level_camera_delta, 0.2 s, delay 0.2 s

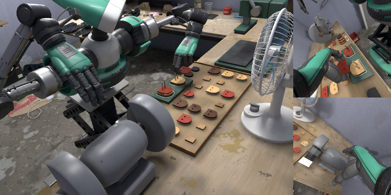R -196 347 557, -1 100 0, 79 1 -62, 96, tips 15 -12 123, 21 106 124, 4 106 125, -13 107 122, -28 104 102. L 100 530 961, -1 100 -2, 62 2 79, 49, tips 15 -14 124, 24 -78 125, 6 -79 126, -10 -41 56, -22 -41 51. Base. Camera 637, -6 57 82, 99 11 0

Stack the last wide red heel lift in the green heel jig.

R500500499 L489501514500500501485t501485498i500508499m500508498r500499500l500500500
